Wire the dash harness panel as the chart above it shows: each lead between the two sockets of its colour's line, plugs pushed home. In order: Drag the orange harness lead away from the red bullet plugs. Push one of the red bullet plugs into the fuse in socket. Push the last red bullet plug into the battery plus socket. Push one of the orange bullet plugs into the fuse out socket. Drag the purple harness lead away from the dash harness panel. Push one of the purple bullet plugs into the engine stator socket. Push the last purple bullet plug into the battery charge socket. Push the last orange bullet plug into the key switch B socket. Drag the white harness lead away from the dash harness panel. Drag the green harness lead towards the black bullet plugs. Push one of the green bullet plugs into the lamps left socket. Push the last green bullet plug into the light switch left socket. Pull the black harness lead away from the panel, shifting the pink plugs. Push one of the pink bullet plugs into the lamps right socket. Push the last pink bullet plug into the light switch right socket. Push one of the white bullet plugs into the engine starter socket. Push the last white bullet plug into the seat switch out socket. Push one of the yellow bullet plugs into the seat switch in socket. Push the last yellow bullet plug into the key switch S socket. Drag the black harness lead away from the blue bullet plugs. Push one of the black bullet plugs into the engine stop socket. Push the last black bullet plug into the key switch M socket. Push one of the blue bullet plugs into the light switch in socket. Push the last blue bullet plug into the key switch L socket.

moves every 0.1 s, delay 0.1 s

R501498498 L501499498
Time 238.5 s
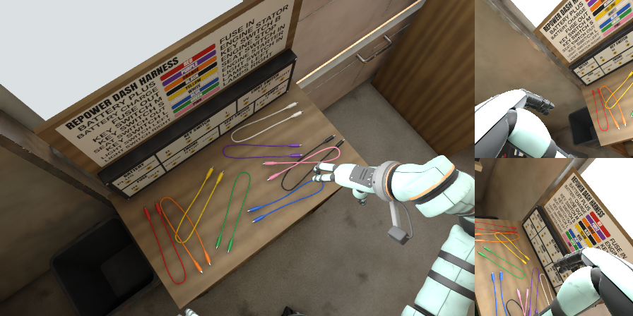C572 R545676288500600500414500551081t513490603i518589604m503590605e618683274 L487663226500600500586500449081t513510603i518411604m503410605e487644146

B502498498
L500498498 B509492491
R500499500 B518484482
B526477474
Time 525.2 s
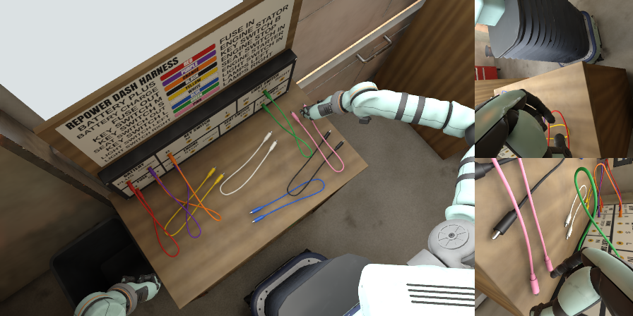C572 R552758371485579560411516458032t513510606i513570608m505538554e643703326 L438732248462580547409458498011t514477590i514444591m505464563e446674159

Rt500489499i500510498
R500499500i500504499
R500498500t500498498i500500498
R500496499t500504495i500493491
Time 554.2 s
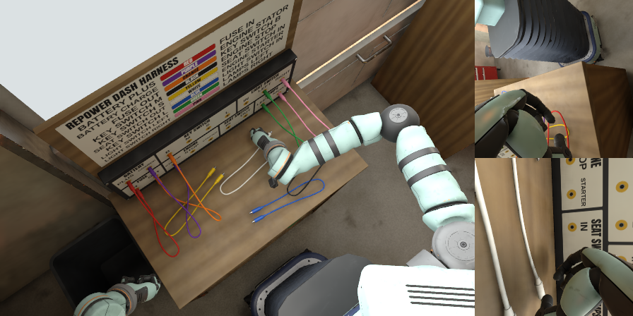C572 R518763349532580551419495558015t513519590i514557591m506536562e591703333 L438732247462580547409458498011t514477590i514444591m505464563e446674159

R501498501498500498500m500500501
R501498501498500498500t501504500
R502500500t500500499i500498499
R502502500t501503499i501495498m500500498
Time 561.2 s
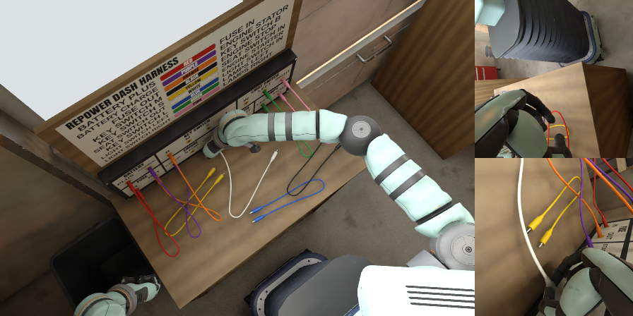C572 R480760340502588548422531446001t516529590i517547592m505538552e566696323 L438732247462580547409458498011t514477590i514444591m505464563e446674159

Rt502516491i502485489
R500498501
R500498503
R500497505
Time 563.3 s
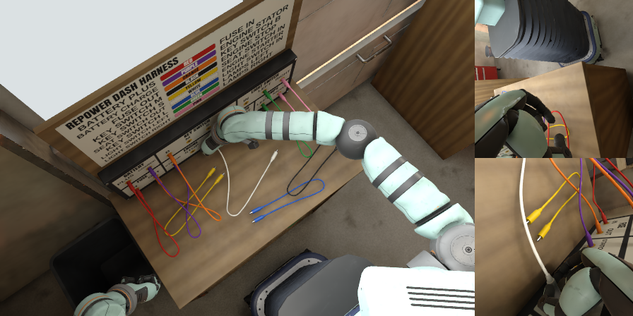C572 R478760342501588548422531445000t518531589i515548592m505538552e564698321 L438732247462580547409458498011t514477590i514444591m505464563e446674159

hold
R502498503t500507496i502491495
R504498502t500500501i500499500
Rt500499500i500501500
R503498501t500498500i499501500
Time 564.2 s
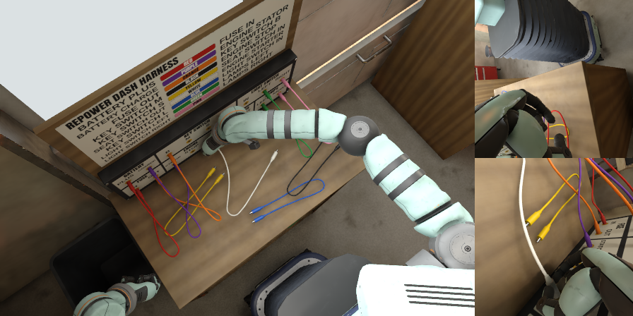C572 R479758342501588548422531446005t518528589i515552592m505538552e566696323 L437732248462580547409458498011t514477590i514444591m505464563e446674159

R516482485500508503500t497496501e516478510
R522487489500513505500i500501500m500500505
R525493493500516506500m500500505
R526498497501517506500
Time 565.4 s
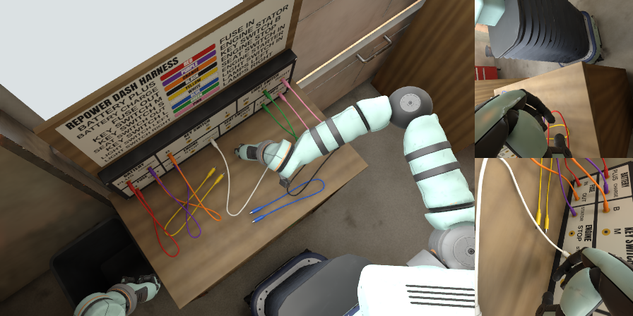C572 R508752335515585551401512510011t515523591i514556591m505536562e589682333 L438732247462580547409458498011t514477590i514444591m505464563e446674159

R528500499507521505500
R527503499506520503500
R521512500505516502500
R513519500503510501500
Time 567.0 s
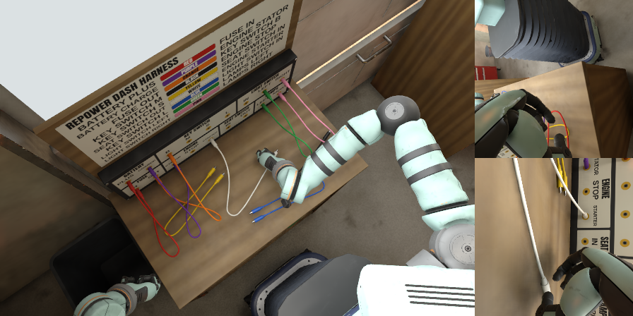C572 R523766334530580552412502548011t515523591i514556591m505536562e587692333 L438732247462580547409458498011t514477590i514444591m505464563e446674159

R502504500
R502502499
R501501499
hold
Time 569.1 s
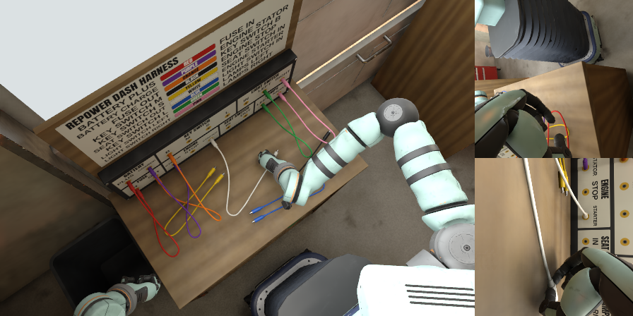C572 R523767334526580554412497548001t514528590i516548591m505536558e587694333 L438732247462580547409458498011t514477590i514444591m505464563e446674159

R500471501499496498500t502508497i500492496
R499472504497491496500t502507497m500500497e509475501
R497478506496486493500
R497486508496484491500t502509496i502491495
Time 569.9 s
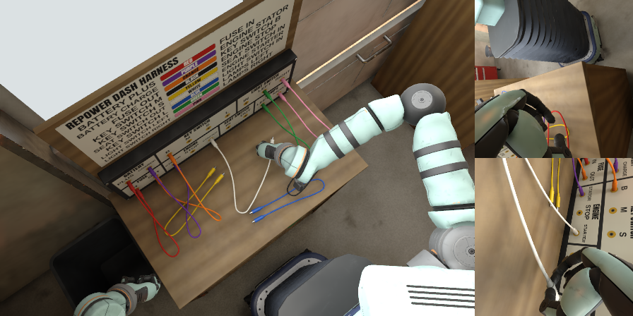C572 R520754338522580556403516516001t514529590i517547592m505537553e595680334 L438732247462580547409458498011t514477590i514444591m505464563e446674159

R497498508498483490500t503515492i502485490
R496498507499482490500t503517490i502484488
R496499507500482490500
R497500508501482490500
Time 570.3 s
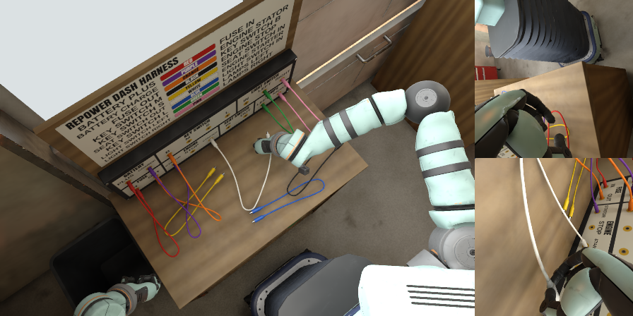C572 R518753342519579559406531489001t514529591i516547592m505538553e595677334 L438732247462580547409458498011t514477590i514444591m505464563e446674159

R497500508502482490500
R497502507502482490500
R496504508503482490500
R493507512504483491500
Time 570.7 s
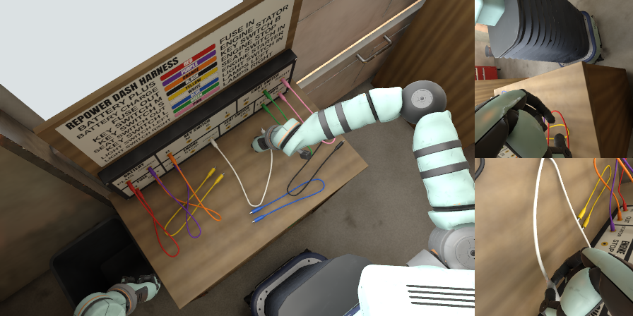C572 R516754345515575564416544468001t514529591i515548592m505538553e592676333 L438732247462580547409458498011t514477590i514444591m505464563e446674159

R491510515504486492500
R489509517503491495500
R488505517501495498500e485510497
R492503513
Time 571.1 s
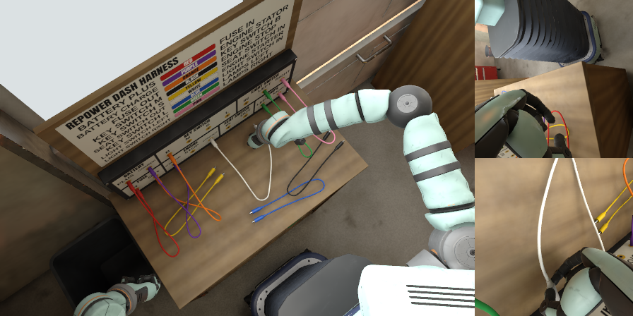C572 R512758351509570571432556453001t514529591i515548592m505538552e586680332 L438732247462580547409458498011t514477590i514444591m505464563e446674159

R495501509
Rt503515491i503485489
Rt502511494i502489493
R502498499501500500500t502508496i502492495
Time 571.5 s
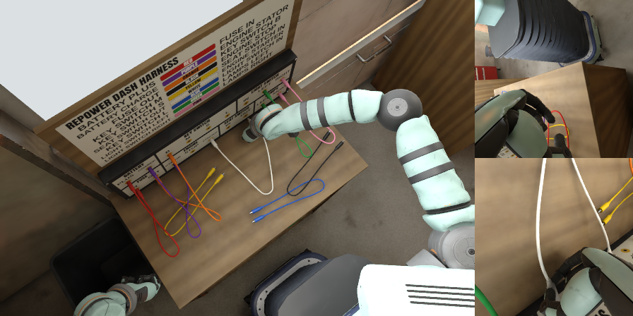C572 R508760357508570571434557451001t514529591i516547592m505538552e583682331 L438732247462580547409458498011t514477590i514444591m505464563e446674159

Ri501492495
R501498500
R501498500500501500500
R499497501502505502500
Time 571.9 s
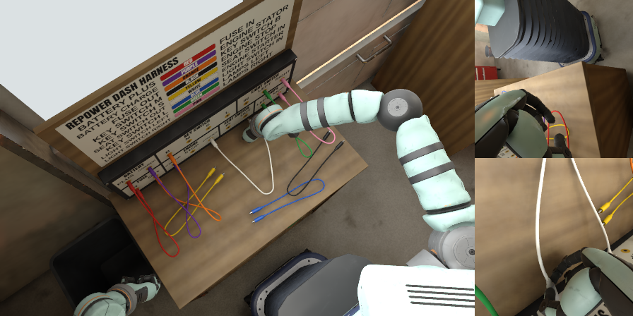C572 R508760357508569572434557452001t514529590i517547592m505538552e583682331 L438732247462580547409458498011t514477590i514444591m505464563e446674159

R496496501503508503500
R497496501502506502500
R499498502
R499499503
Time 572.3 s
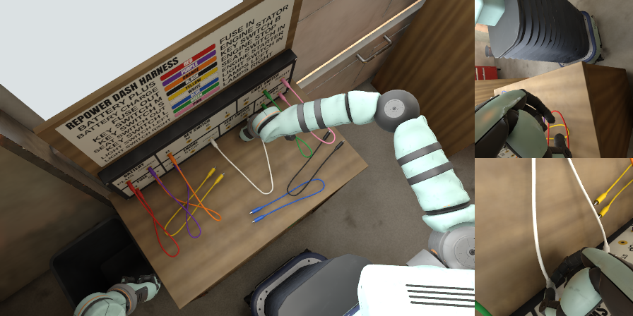C572 R507759357512568573429557458001t514529590i517547592m505538552e581681331 L438732247462580547409458498011t514477590i514444591m505464563e446674159

R499499503
R500498503
R500498502
R500498502i501491494
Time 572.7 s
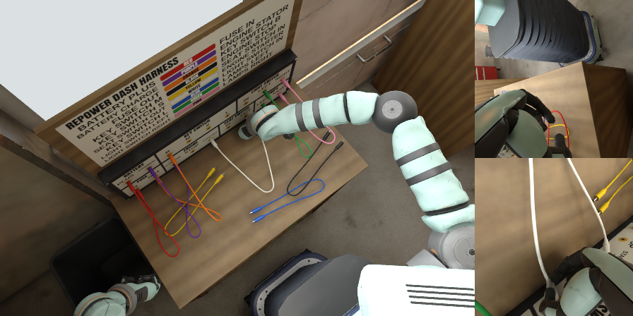C572 R506759359512568573429557459001t514529590i517548592m505538552e581682330 L438732247462580547409458498011t514477590i514444591m505464563e446674159

Rt502510495i501489493
Rt502512494i501488491
Rt502513493i501487490
Rt503515492i502485489
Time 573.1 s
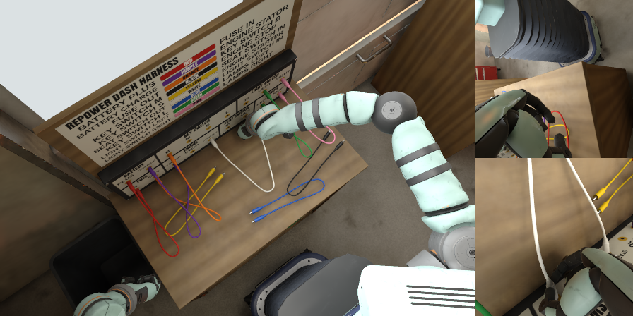C572 R505759359512568573429557459001t514529590i517548592m505538552e580682330 L438732247462580547409458498011t514477590i514444591m505464563e446674159

Rt503517491i503484489
R501498503
R501498505
R500497506
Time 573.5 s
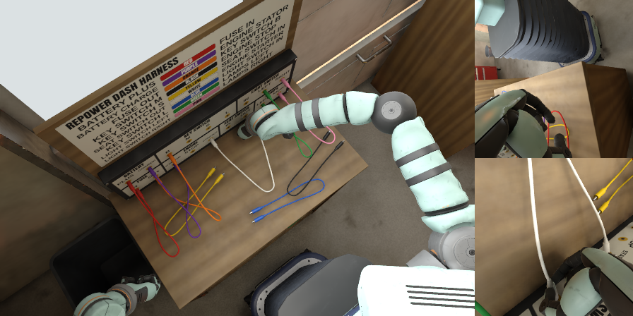C572 R505759359512568573429557459002t514529590i516548592m505538552e580682330 L438732247462580547409458498011t514477590i514444591m505464563e446674159

R500497506
R499497507
R499497507
R499497507
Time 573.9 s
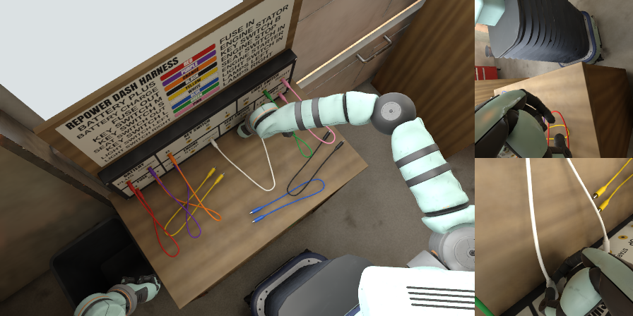C572 R505759360512568572429557459001t515529590i516548592m505538552e580683330 L438732247462580547409458498011t514477590i514444591m505464563e446674159

R499498508t501516492i503483488
R499498507
hold
Rt500515492i503482487
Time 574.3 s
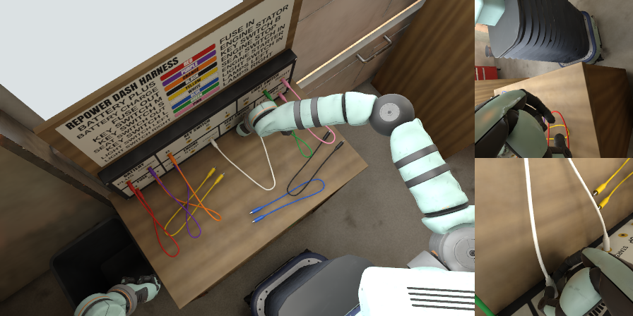C572 R504759361512568573429557459001t516530590i516549592m505538552e579684330 L438732247462580547409458498011t514477590i514444591m505464563e446674159

hold
Rt500511494i502486490
R502497502t500504498i501495497
R503497501t500499500i500501500
Rt500498500
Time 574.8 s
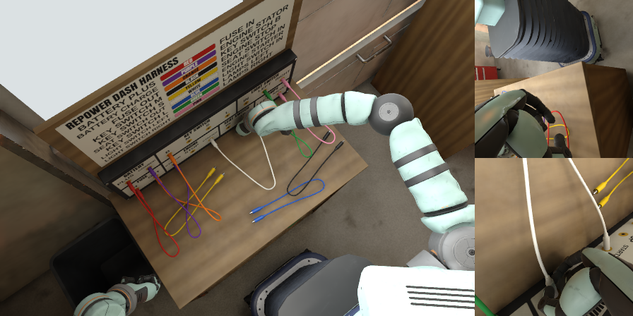C572 R504759361512568573429557459001t517530590i516549592m505538552e579684330 L438732247462580547409458498011t514477590i514444591m505464563e446674159

R502497500t500497501i500502500
R502495496t500497501i500502500
R503492491t499494500i499506499m500500501
R502487482t499496500i499506499m500499505
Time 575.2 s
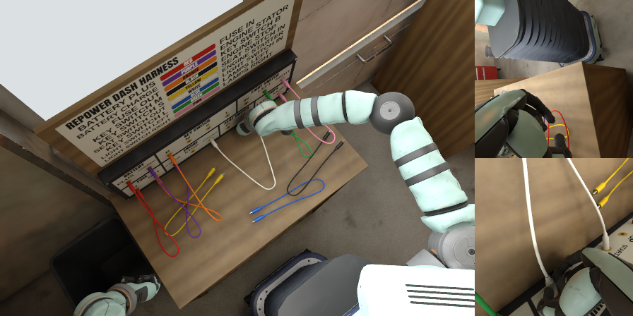C572 R504758361512568573428557459005t517528590i516552593m505538552e580683330 L438732247462580547409458498011t514477590i514444591m505464563e446674159

R500484473499499501500t498497500i498504499
R493485465498497506500i499501500m500500505e501485498
R487489461497498512500i499499500m500500505e501492499
R486494466497503516500i500499500
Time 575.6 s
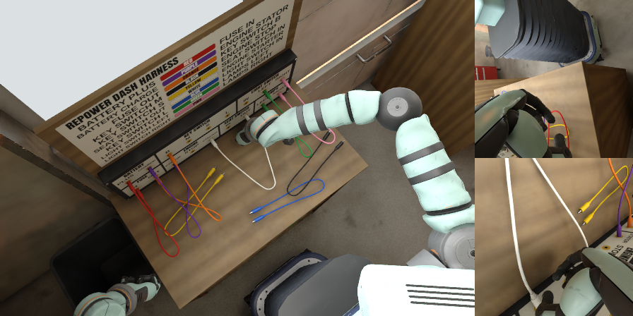C572 R503752350508569572427553457011t515524590i514557592m505537557e581676330 L438732247462580547409458498011t514477590i514444591m505464563e446674159

R487497474496509517500m500499503
R489499480497512516500
R490499482498513515500m500500501
R491499482499515514500
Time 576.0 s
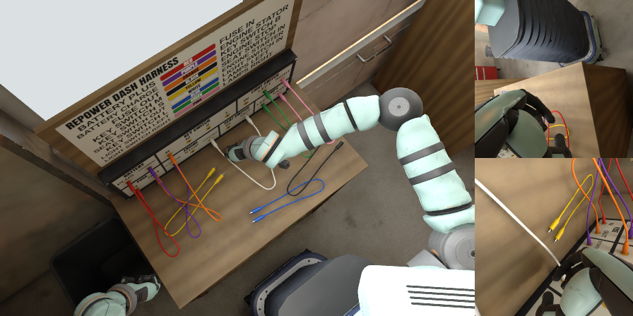C572 R496751338499572569412532464011t515523590i514556592m505536562e581678330 L438732247462580547409458498011t514477590i514444591m505464563e446674159

R491498483500517513500
R491499484500519512500
R492499483500520512500
R491499483500522511500
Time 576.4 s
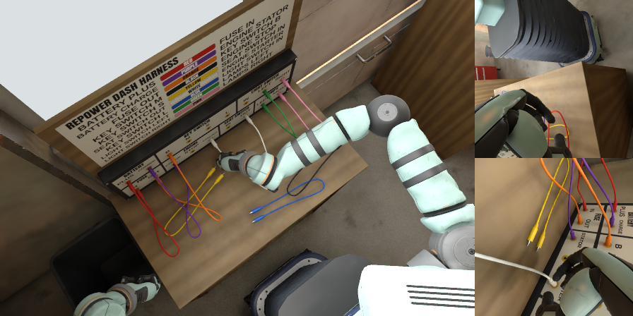C572 R492751330502573568402514488011t515523590i514556592m505537562e576685329 L438732247462580547409458498011t514477590i514444591m505464563e446674159

R491499484500524509500
R491499483499526507500e467511480
R491499483498527506500e467509477
R492501485496527505500e469510475
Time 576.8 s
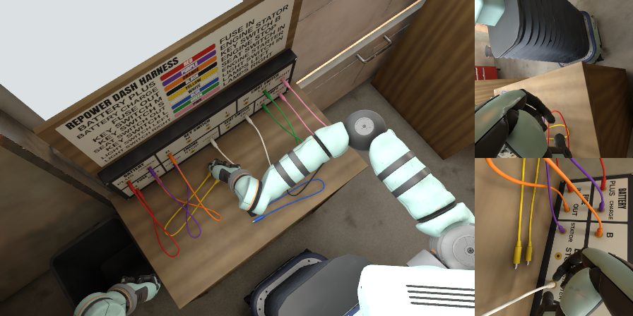C572 R488752323516575564403500525011t515523590i514556592m505537562e565691323 L438732247462580547409458498011t514477590i514444591m505464563e446674159

R493504486494526503500
R495511489494520502500
R498516493495513501500
R500514497497507500500
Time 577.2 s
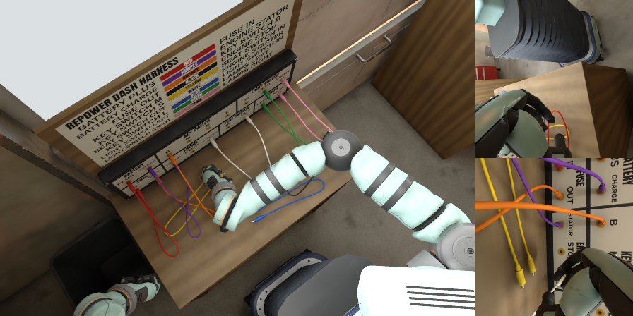C572 R485755317534581548419499558011t515523590i514556592m505537562e554696313 L438732247462580547409458498011t514477590i514444591m505464563e446674159

R501510499
R501505499500500501500
hold
hold
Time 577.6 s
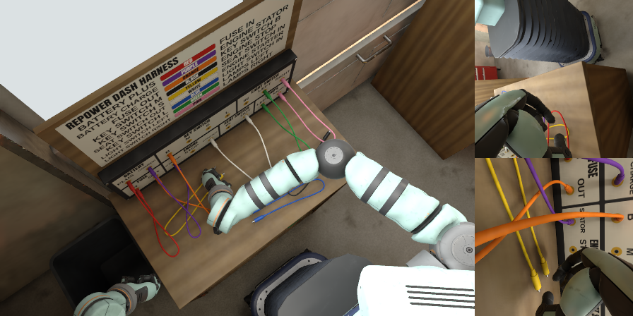C572 R484760316537582544423501564011t515523590i514556592m505537562e552699310 L438732247462580547409458498011t514477590i514444591m505464563e446674159

hold
R501503500502500502500
R500508499503500503500
R500511498
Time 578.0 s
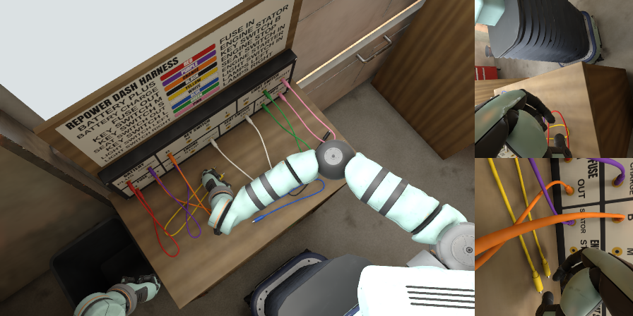C572 R484762316535582546423498563011t515523590i514556592m505537562e552700310 L438732247462580547409458498011t514477590i514444591m505464563e446674159

R500512499
R500509501
R499506503
R498504503
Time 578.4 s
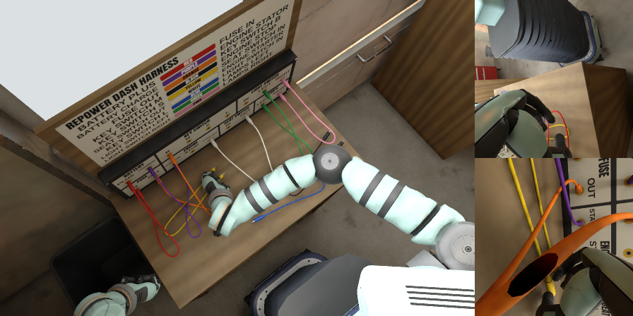C572 R483767316535582546423497563011t515523590i514556592m505537562e551704308 L438732247462580547409458498011t514477590i514444591m505464563e446674159

R498503502
hold
R500504501
hold
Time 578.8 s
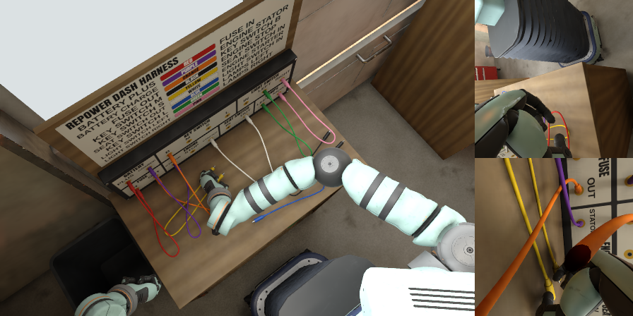C572 R482767317534582547423495563011t515523590i514556591m505537562e551704307 L438732247462580547409458498011t514477590i514444591m505464563e446674159

hold
hold
Ri500501501
Rt500502500i500498501
R502504500500499499500t500505500i500496501
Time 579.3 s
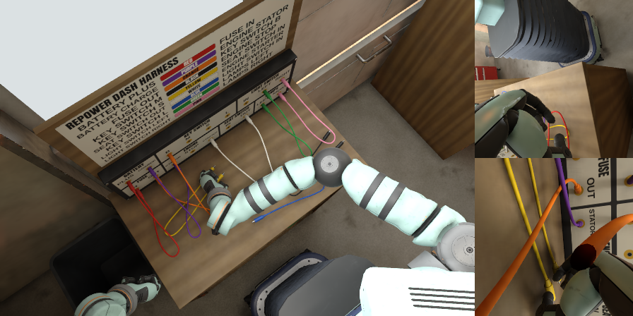C572 R482767317533582547423495563010t515523590i514555591m505537562e550704307 L438732247462580547409458498011t514477590i514444591m505464563e446674159

R502504500500499500500
R502504499500500500500i501495500
R503504499500500500500i501495500
R503504499500500500500t500501500i501495500
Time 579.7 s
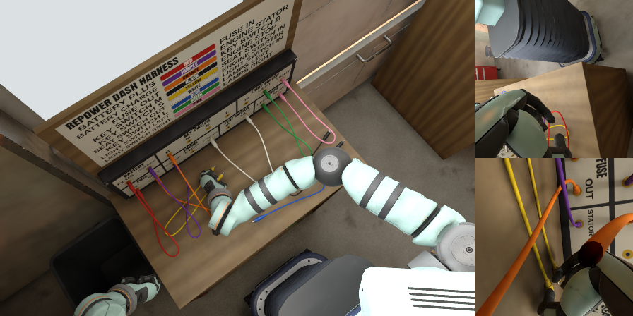C572 R482767317532582548422493563006t515527591i515553592m505537562e551705307 L438732247462580547409458498011t514477590i514444591m505464563e446674159

R502503500500500501500t500496500i501496501
Rt501498500i500499499
Rt501502499i500497498m500500498
Rt502506498i501496497m500500497
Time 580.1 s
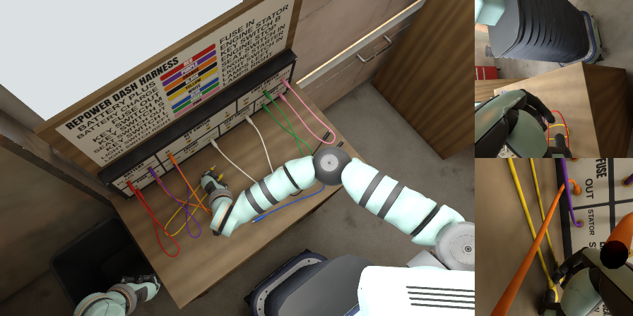C572 R482768317530582549423491563003t514527590i516548592m505537562e551705308 L438732247462580547409458498011t514477590i514444591m505464563e446674159

hold
Rt502506499i501494498m500500497
R501500500
R501499500t502507498i501492497m500500497
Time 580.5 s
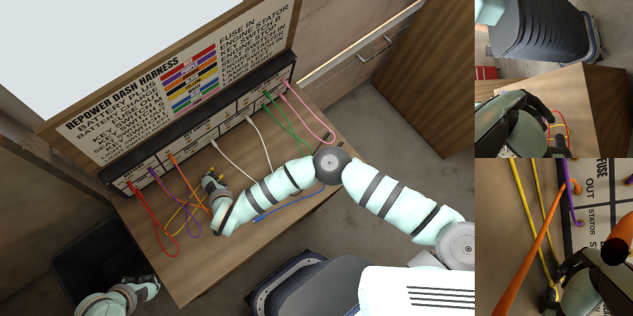C572 R482768317530582549423491563002t514528589i516548591m506537559e551705308 L438732247462580547409458498011t514477590i514444591m505464563e446674159

R502496500t503513494i503488493
R503490499t503516491i503485490m500500497
R507481496500499499500t502516492i503486491
R514475493499498498500t501512495i502489494m500500498e505482511
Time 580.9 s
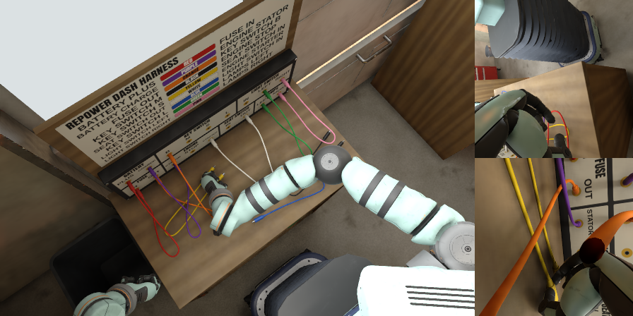C572 R482766317530582549422491563002t515528590i515547591m506537556e552704309 L437732247462580547409458498011t514477590i514444591m505464563e446674159

R523474487498496497500t501509496i502491495m500500498
R532475482497495496500t501511495i501489494m500501498
R539478480496493495500t502512494i501488492
R543482480495492493500t502514493i499487491
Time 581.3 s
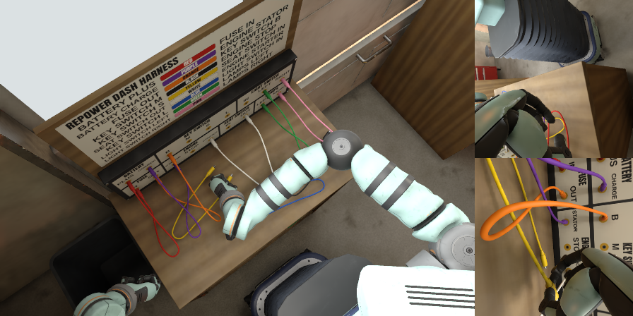C572 R491756311530582548419496558000t515529590i519547592m506537553e557696316 L438732247462580547409458498011t514477590i514444591m505464563e446674159

R545486481495491492500t503515491i500485489
R546489483495490492500t504517490i503484488
R547490486496488491500
R548491491496485490500
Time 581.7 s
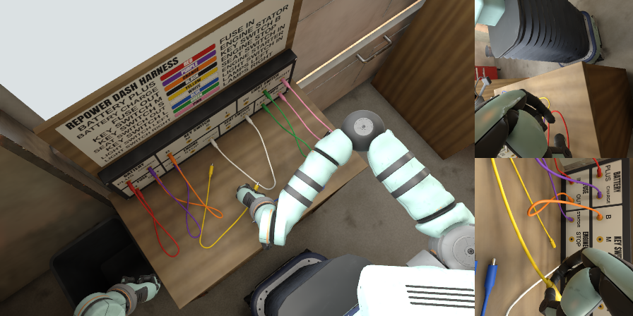C572 R510750303531583547411507545001t514529590i516547592m506538553e567688324 L438732247462580547409458498011t514477590i514444591m505464563e446674159

R546493497497483489500
R542495502497482489500
R534497507498482489500
R526498510499482490500
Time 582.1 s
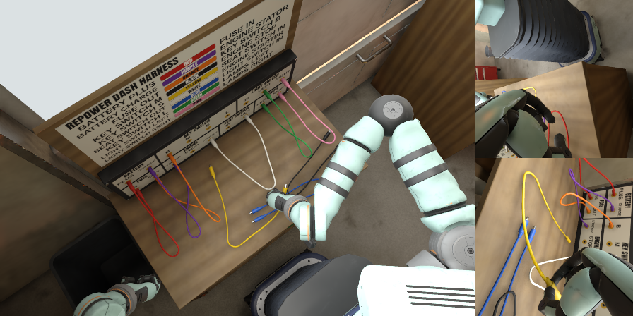C572 R529747302530580552405522520000t516529590i516547592m506538553e582685331 L438732247462580547409458498011t514477590i514444591m505464563e446674159

R516499513500483490500t501515492i503486490
R507499516500483491500t501510495i502490494
R499499517500484493500t501508496i502492495
R492500519501484493500t501510495i502490494
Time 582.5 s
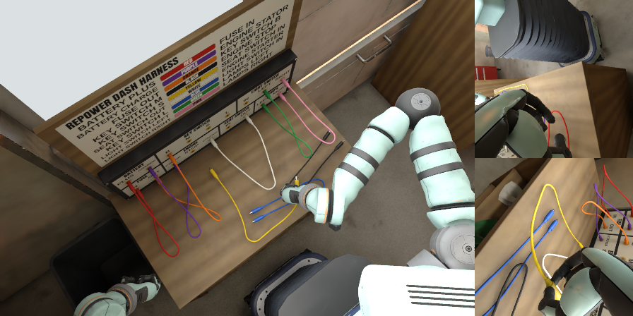C572 R536747307527577558406535497000t516529590i516547592m506538553e597687335 L438732247462580547409458498011t514477590i514444591m505464563e446674159

R485500521502484493500t501512494i501488492
R480501522502485494500t502514493i502487491
R475503522502485495500t501515491i503486490
R471504523501486495500t502517490i504484488
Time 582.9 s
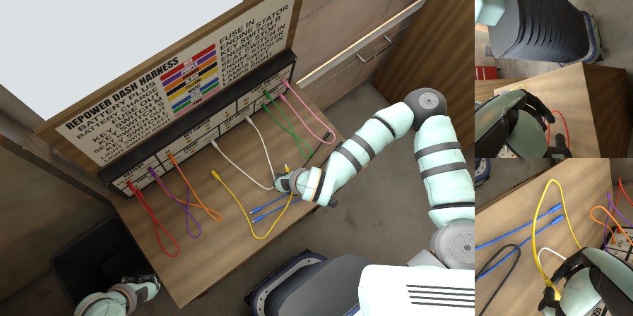C572 R529748317519573566415546474001t516529590i516547592m506538553e599688335 L438732247462580547409458498011t514477590i514444591m505464563e446674159

R468505525501487495500
R466508526502488496500
R466511527502490497500
R467513527501492497500
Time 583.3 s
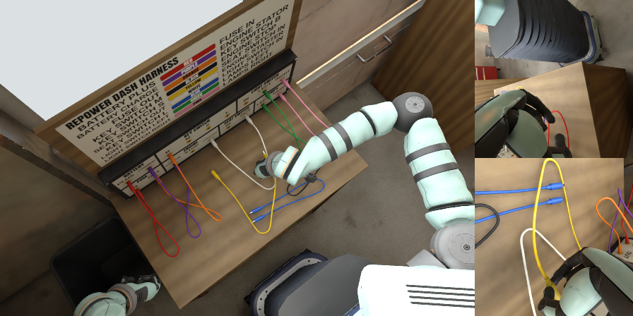C572 R515751328512571570426553459000t516529590i516546591m506538553e592692334 L438732247462580547409458498011t514477590i514444591m505464563e446674159

R469514528501494497500
R473513527501495498500
R479509523
R485506518
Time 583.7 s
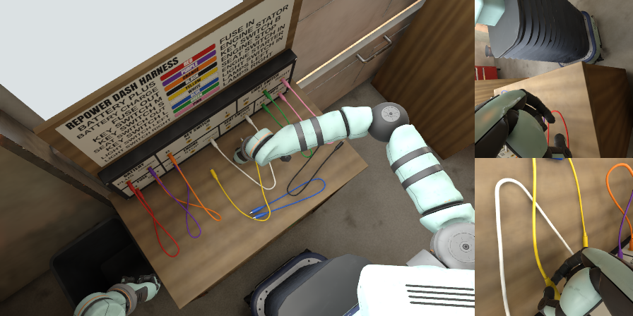C572 R502757339509570571432557453000t516529590i516546591m506538553e582697331 L438732247462580547409458498011t514477590i514444591m505464563e446674159

R490503512501499500500
R495501507
R498499503
R500499500500500501500t500513493i503488491
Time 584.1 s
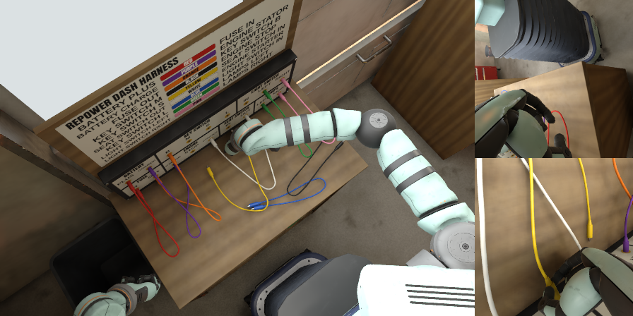C572 R495760347508569572434558452000t516529590i516546592m506538553e577700328 L438732247462580547409458498011t514477590i514444591m505464563e446674159

Rt499508496i502491494m500500499
Rt499507497i502492495
hold
Rm500500501
